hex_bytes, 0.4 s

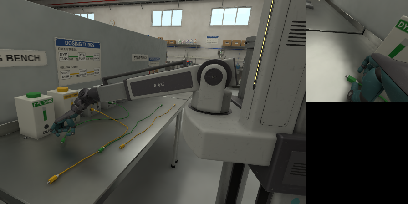R -417 418 757, 6 97 -25, -97 0 -22, 12, tips 17 26 104, 18 70 105, 6 36 87, -9 31 78, -18 32 70. Base. Camera 443, 2 27 96, 100 -6 0

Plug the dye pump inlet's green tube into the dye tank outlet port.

7ED80F9407FA801825DDF800800800800800800800800800800800800800800800800800800
